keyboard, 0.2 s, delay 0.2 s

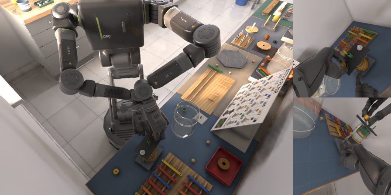R -24 883 428, 5 98 -19, 23 -20 -95, 0, tips 32 78 95, 29 110 121, 6 40 64, -10 37 59, -22 37 54. L 22 724 353, 0 100 0, -56 0 83, 18, tips 17 -31 124, 23 -64 125, 6 -64 125, -10 -40 60, -21 -40 54. Base. Camera 893, -1 79 61, 100 2 0

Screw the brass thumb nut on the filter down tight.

L> d1 f1 e19 x15
